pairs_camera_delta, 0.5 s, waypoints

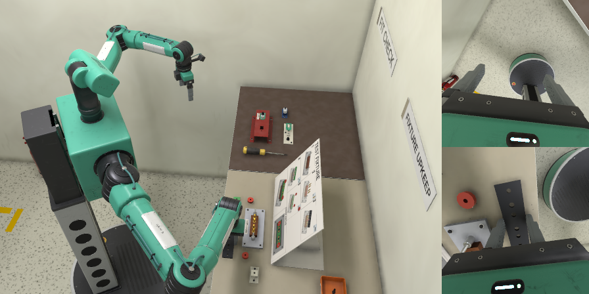R 32 360 1643, 1 70 71, -99 -8 9, 39. L -158 -257 1953, 1 70 71, 39 65 -65, 110. Base. Camera 1437, -2 -70 -71

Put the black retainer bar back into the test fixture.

R: position x=+17 y=-47 z=-32 rotation rx=-0.1 ry=-0.3 rz=-0.2 grip=-10 | L: position x=+0 y=+0 z=+0 rotation rx=+0.0 ry=+0.0 rz=+0.0 | base forward=+0 left=+0 turn_left=+0.1
